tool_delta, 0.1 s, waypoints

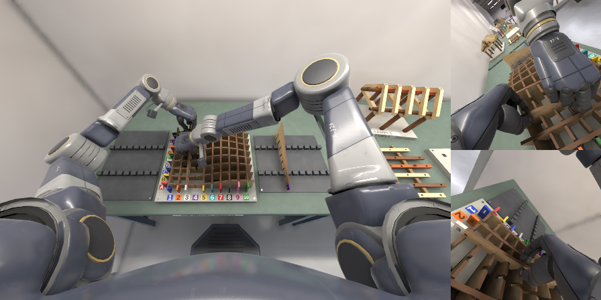R -163 566 349, -3 97 23, -100 -4 2, 13, tips 15 33 125, 24 60 125, 6 61 126, -10 41 65, -22 39 58. L -161 536 453, 0 100 -5, -100 0 1, 0, tips 16 -38 124, 16 -53 125, 6 -45 63, -10 -43 56, -22 -42 51. Base. Head 0 57. Camera 663, 0 84 54, 100 0 0

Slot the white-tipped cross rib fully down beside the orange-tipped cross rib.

R500500500500500500501t500500500i500500500m500500500r500500500l500500500 L499500499499500499500t504481492i503517492m500500500r500500500l501501501 B500500500 E499499
